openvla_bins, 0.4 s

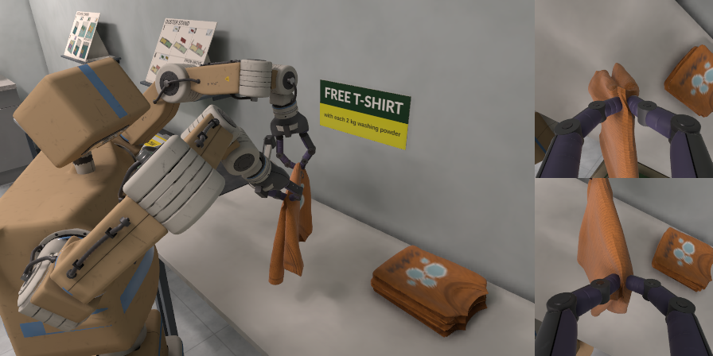R 47 42 923, 44 39 81, 88 2 -48, 2, tips 0 -10 144, 0 8 144. L 79 -33 1069, 23 82 53, 96 -10 -27, 1, tips 0 10 144, 0 -7 144. Base. Camera 1579, -5 -90 -44

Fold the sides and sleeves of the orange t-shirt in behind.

130 129 128 128 128 128 0 128 128 128 128 128 128 130 129 127 128 128 128 0 128 128 128 128 128 128 129 126 138
